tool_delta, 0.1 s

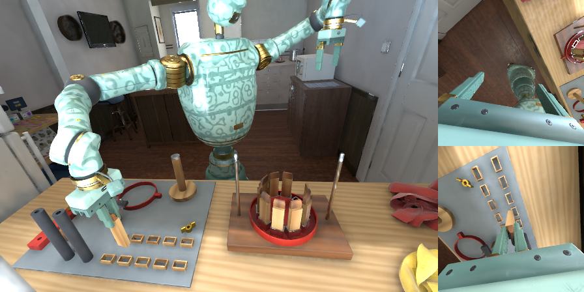R -304 370 350, -1 100 1, -28 1 -96, 13. L 416 116 827, 0 100 0, -81 0 -59, 110. Base. Camera 543, -4 47 88, 100 9 0

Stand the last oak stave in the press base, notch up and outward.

R562479481500500511487 L500500500 B500500500
